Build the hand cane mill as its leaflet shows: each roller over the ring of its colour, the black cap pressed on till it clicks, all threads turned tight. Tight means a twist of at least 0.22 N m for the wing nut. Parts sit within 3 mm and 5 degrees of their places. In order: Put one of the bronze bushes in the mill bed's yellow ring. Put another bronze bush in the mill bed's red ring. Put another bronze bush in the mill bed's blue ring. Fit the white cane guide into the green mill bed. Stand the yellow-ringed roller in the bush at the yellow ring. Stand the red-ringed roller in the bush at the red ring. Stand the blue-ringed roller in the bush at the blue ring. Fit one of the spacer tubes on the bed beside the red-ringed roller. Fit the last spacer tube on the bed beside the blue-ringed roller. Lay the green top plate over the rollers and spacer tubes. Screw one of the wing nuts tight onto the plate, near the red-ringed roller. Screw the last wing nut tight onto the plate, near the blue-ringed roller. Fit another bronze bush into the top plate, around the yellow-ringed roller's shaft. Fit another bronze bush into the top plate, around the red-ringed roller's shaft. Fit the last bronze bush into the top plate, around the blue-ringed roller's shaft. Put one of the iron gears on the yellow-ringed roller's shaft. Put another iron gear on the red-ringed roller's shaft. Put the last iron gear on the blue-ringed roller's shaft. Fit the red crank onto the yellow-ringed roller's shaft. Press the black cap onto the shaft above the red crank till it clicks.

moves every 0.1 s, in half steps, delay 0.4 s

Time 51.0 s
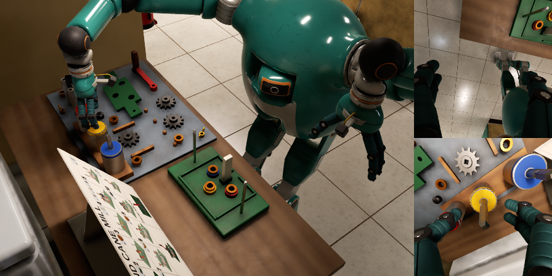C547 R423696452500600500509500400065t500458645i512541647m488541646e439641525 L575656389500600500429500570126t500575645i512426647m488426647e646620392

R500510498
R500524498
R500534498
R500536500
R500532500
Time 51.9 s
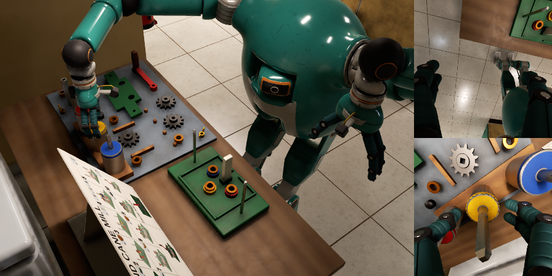C547 R423703452500600500509500400065t500458645i512541647m488541646e438645525 L575656389500600500429500570126t500575645i512426647m488426647e646619392

Rt500504500i500496500m500496500
Rt500505500i500495500m500495500
Rt500505500i500495500m500495500
Rt500505500i500495500m500495500
Rt500505500i500495500m500495500
Rt500505500i500495500m500495500
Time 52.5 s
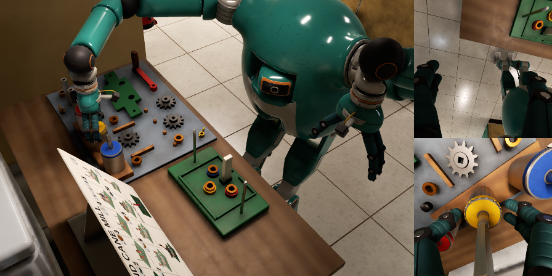C547 R423706452500600500509500400064t500458645i512540647m488540646e438646525 L575656389500600500429500570126t500575645i512426647m488426647e646619392

Rt500499500i500495500m500495500
Rt500501500i500499500m500499500
Rt500513497i500491498m500491498
Rt500527492i500482495m500482495
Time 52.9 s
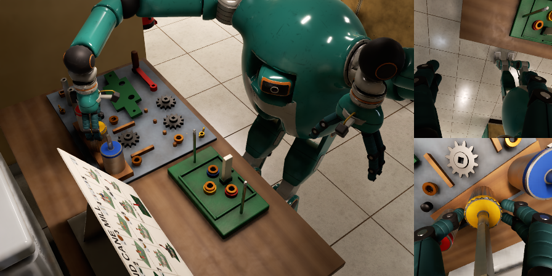C547 R423706452500600500509500400052t500465645i512534647m488534647e438646525 L575656389500600500429500570126t500575645i512426647m488426647e646619392

Rt500535487i500474492m500474492
hold
Ri500474492m500473492
R500494500
R500488500
R502478500
R502464500500500500500
R502442498
R504430500500500500500
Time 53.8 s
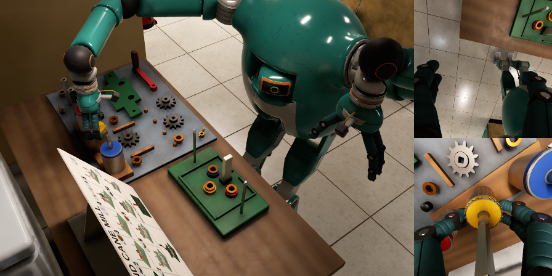C547 R423706452500600500509500400047t500468645i512531646m488532646e438646525 L575656389500600500429500570126t500575645i512426647m488426647e646620392

R520414502500498500500
R543416504500494500500e505460506
R574432495500492500500e504468502
R599456482500490500500e505480485
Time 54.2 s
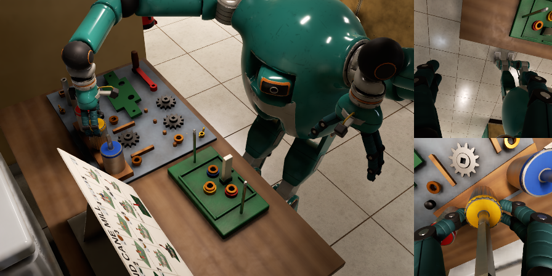C547 R423700452500600500509500400047t500468645i512531646m488532646e439643525 L575656389500600500429500570126t500575645i512426647m488426647e646619392

R611478465500490500500e507490465
R614488451500490500500e511492447
R613504443500488500500e515500428
R610508437500488498500e520504422
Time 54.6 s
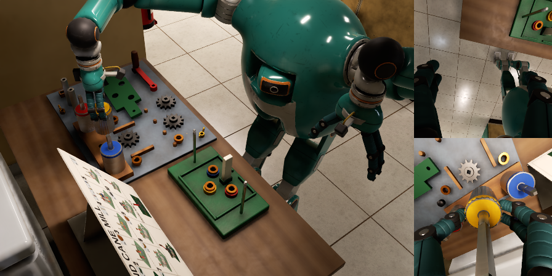C547 R434686451500600500514500401047t500467645i512531646m488532646e439637525 L575656389500600500429500570126t500575645i512426647m488426647e646620392

R606508435500490498500e526506419
R606510437500490500500e534506414
R605512439500490500500e540506416
R601508440498490500500e544504419
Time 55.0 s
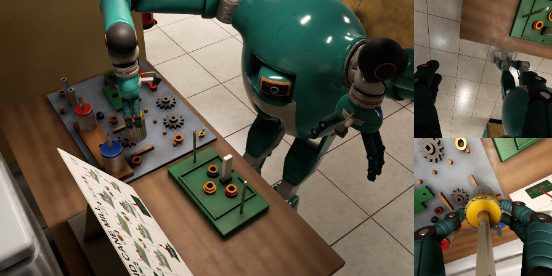C547 R459687440500600500522500403047t500468645i512531646m488532646e443637510 L575656389500600500429500570126t500575645i512426647m488426647e646619392

R593506447498490500500e545502429
R584504456500490498500e546502437
R571500465500492498500e541500450
R560498472500494500500e536500458
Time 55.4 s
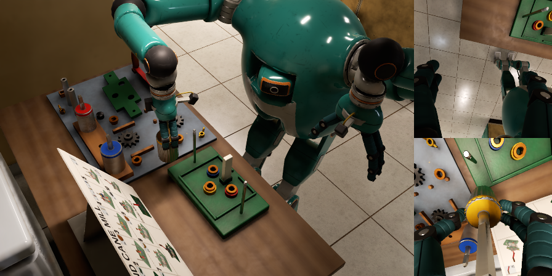C547 R482691427500600501530501405047t500468645i512531646m488532646e451639491 L575656389500600500429500570126t500575645i512426647m488426647e646619392

R546496479498496500500e529498469
R535494485e520494482
R520492494e511496491
Re504498496
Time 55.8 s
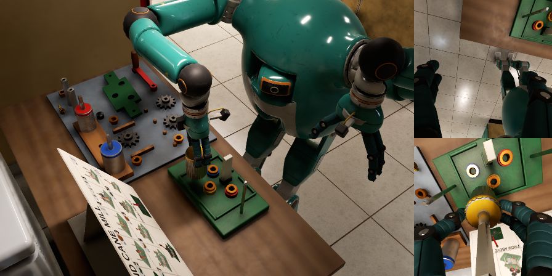C547 R499694417500600501536501407047t500468645i512531646m488532646e461640479 L575656389500600500429500570126t500575645i512426647m488426647e646620392

R500490502500498500500
hold
hold
hold
